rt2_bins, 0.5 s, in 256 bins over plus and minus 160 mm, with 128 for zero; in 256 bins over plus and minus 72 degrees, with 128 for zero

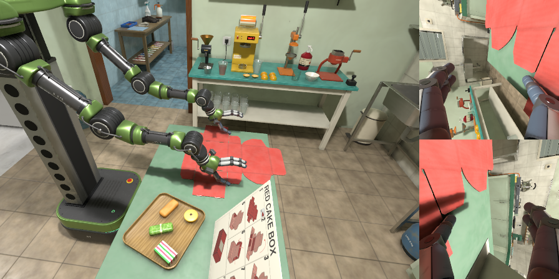R 890 -251 856, 93 3 -38, 38 2 93, 120, tips 0 -69 145, 12 68 147, -12 68 147. L 878 138 856, 93 3 -37, -37 -1 -93, 120, tips 0 70 145, 12 -68 147, -12 -68 147. Base. Camera 831 -905 1534, -7 79 -61, 99 12 4

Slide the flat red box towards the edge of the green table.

0 81 132 127 128 133 127 1 128 128 128 128 128 128 128 128 128 83 129 128 128 133 127 1 128 127 129 128 128 128 128 128 128 128 128 128
